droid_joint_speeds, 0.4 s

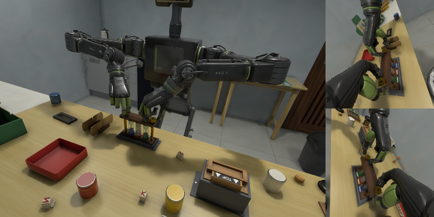R joints 98 44 -98 123 69 -57 43, 423 -65 134, -1 -1 -100, 73 68 -1, 30, tips 16 25 125, 24 69 126, 6 69 126, -10 40 65, -21 39 60. L joints 97 46 -97 116 90 -50 7, 427 68 135, -2 0 -100, -45 89 0, 29, tips 15 -25 124, 24 -69 125, 7 -68 125, -10 -41 64, -22 -40 57. Torso joints 366. Base. Camera 913 278 466, -83 -29 -48, -37 93 7

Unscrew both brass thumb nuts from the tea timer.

[0.04, -0.49, 0.01, 0.12, -0.43, -1.18, 2.03, 0.69, 0.000, 0.000, 0.000, 0.000, 0.000, 0.000, 0.000, 0.000, 0.000, 0.000, 0.000, 0.000, 0.000, 0.000, 0.000, -0.47, -0.32, 0.63, -0.73, 0.95, -0.90, -2.23, 0.70, 0.000, 0.000, 0.000, 0.000, 0.000, 0.000, 0.000, 0.000, 0.000, 0.000, 0.003, 0.003, 0.002, 0.001, 0.004, -0.005, 0.000, 0.000, 0.000]
